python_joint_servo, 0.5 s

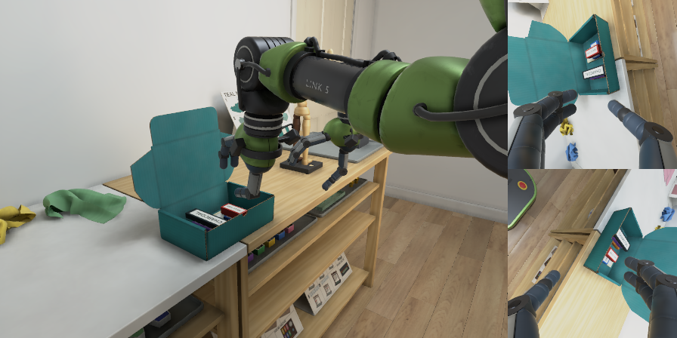R joints -8 -22 115 -2 -93 -36, 378 -133 160, 46 43 -78, 55 55 63, 92, tips 0 -56 146, 12 53 147, -12 53 147. L joints -19 -23 122 0 -92 -4, 403 106 212, 67 -27 -69, -64 27 -72, 44, tips 0 31 146, 12 -30 146, -12 -30 147. Torso joints 843. Base. Camera -11 559 436, 60 -73 -32, -78 -63 -1
right.servo_j([-0.135, -0.392, 2.001, -0.029, -1.615, -0.637])
right.gripper.move(0.092)
right.move_thumb(0.000, -0.056, 0.146)
right.move_index(0.012, 0.053, 0.147)
right.move_middle(-0.012, 0.053, 0.147)
left.servo_j([-0.329, -0.407, 2.125, -0.005, -1.609, -0.061])
left.gripper.move(0.044)
left.move_thumb(0.000, 0.031, 0.146)
left.move_index(0.012, -0.030, 0.146)
left.move_middle(-0.012, -0.030, 0.147)
torso.move(0.843)
base.move(0.000, 0.000, 0.000)

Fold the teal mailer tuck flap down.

right.servo_j([-0.103, -0.145, 1.765, -0.124, -1.641, -1.075])
right.gripper.move(0.052)
right.move_thumb(0.000, -0.035, 0.146)
right.move_index(0.012, 0.032, 0.147)
right.move_middle(-0.012, 0.031, 0.147)
left.servo_j([-0.435, -0.131, 2.013, -0.063, -1.698, 0.241])
left.move_index(0.012, -0.029, 0.147)
